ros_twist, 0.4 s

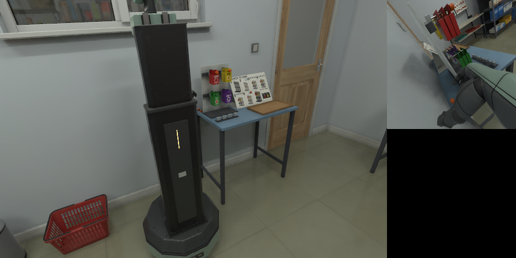R 496 -340 181, 74 -45 -49, -60 -78 -19, 62, tips 20 0 149, 20 110 150, 8 53 89, -14 49 80. Base. Camera -1048 239 622, 85 -32 -43, -39 -92 -8

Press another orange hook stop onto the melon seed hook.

twist: {linear: {x: 0.003, y: -0.028, z: -0.045}, angular: {x: -0.18, y: 0.95, z: 0.69}}
gripper: {position: 0.038}
thumb: {thumb_x: 0.000, thumb_y: 0.034, thumb_z: 0.000}
index: {index_x: 0.000, index_y: -0.035, index_z: 0.000}
middle: {middle_x: 0.000, middle_y: 0.000, middle_z: 0.000}
ring: {ring_x: 0.000, ring_y: 0.000, ring_z: 0.000}
cmd_vel: {linear: {x: 0.000, y: 0.000}, angular: {z: 0.000}}
